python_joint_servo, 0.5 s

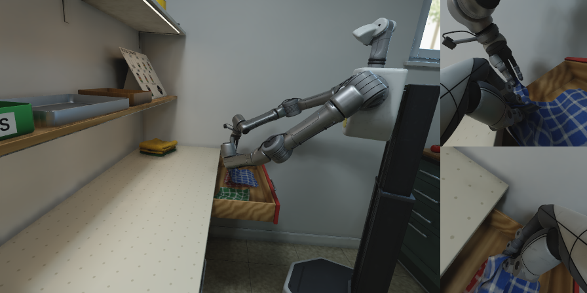R joints 64 29 -82 56 52 -72 118, 792 -239 847, 0 19 -98, 42 -89 -18, 0, tips 16 36 134, 25 51 135, 7 53 136, -12 52 131. L joints 44 11 -48 37 -48 38 78, 714 -83 846, 18 -52 -83, -31 77 -55, 0, tips 17 -40 135, 26 -52 135, 7 -53 137, -11 -51 131. Torso joints 822. Base. Camera 141 1264 1313, 43 -87 -26, -89 -46 7
right.servo_j([1.115, 0.502, -1.430, 0.983, 0.905, -1.261, 2.062])
right.gripper.move(0.000)
right.move_thumb(0.016, 0.036, 0.134)
right.move_index(0.025, 0.051, 0.135)
right.move_middle(0.007, 0.053, 0.136)
right.move_ring(-0.012, 0.052, 0.131)
left.servo_j([0.769, 0.185, -0.831, 0.650, -0.844, 0.663, 1.357])
left.gripper.move(0.000)
left.move_thumb(0.017, -0.040, 0.135)
left.move_index(0.026, -0.052, 0.135)
left.move_middle(0.007, -0.053, 0.137)
left.move_ring(-0.011, -0.051, 0.131)
torso.move(0.822)
base.move(0.000, 0.000, 0.000)

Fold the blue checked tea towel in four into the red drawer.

right.servo_j([1.087, 0.568, -1.461, 1.099, 0.901, -1.290, 2.105])
right.move_thumb(0.017, 0.048, 0.130)
right.move_index(0.023, 0.045, 0.132)
right.move_middle(0.006, 0.047, 0.134)
left.servo_j([0.724, 0.183, -0.860, 0.721, -0.873, 0.621, 1.392])
left.move_thumb(0.019, -0.063, 0.126)
left.move_index(0.022, -0.040, 0.130)
left.move_middle(0.006, -0.044, 0.132)
left.move_ring(-0.011, -0.052, 0.131)
